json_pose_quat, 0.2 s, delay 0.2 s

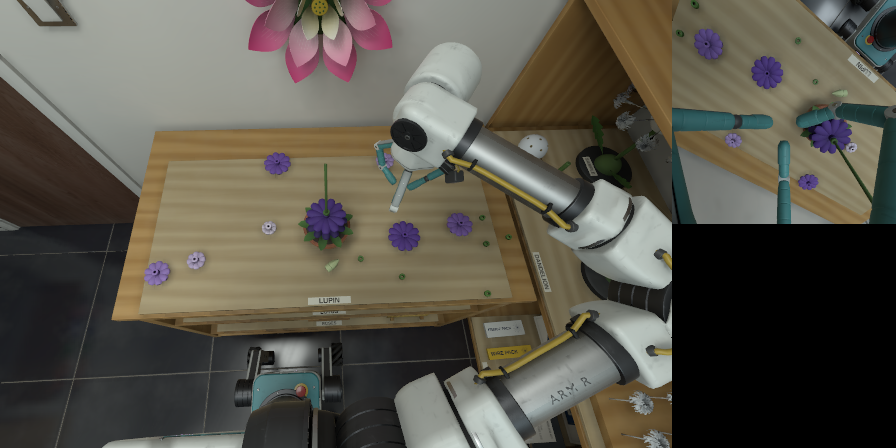R 498 -305 1001, 0 0 -100, -11 99 0, 30, tips 0 -21 168, 19 11 168, -18 10 168. Base. Camera 175 -148 1587, 40 -3 -91, -4 -100 2
{"arm": {"position": [0.498, -0.305, 1.001], "rotation": [0.001, 0.054, -0.999, -0.001], "gripper": 0.030, "thumb": [0.000, -0.021, 0.168], "index": [0.019, 0.011, 0.168], "middle": [-0.018, 0.010, 0.168]}, "base": [0.000, 0.000, 0.000]}

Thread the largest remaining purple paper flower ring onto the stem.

{"arm": {"position": [0.494, -0.343, 0.886], "rotation": [0.000, 0.054, -0.999, -0.001], "gripper": 0.027, "thumb": [0.000, -0.020, 0.167], "index": [0.017, 0.010, 0.168], "middle": [-0.017, 0.010, 0.167]}}
